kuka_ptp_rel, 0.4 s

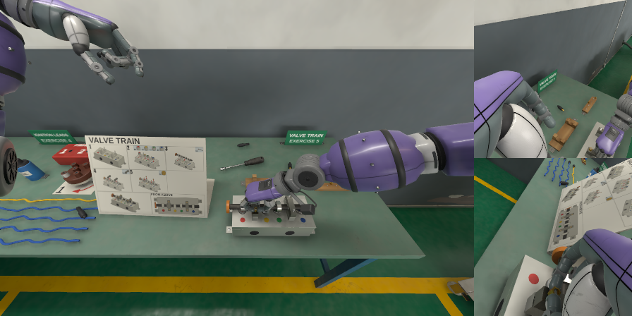R joints 111 43 -128 114 96 -19 -21, 379 -58 108, 1 4 -100, 18 98 4, 0, tips 18 36 105, 21 55 107, 6 45 63, -11 42 56. L joints 91 41 -20 73 102 -111 13, 461 224 489, -40 -49 -77, -77 64 0, 25, tips 15 -19 125, 15 -75 125, 6 -43 74, -10 -40 66. Torso joints 513. Base. Head 0 42. Camera 117 0 575, 74 0 -67, 0 -100 0

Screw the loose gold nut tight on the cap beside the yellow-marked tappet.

R: PTP_REL {A1 -12.34, A2 6.65, A3 14.20, A4 7.33, A5 -40.18, A6 -13.03, A7 45.07}
R: SET_ring({ring_x -0.5, ring_y 1.0, ring_z -0.3})
L: PTP_REL {A1 -0.15, A2 0.13, A3 0.09, A4 0.12, A5 0.10, A6 -0.01, A7 0.00}
L: GRIP(24.9)
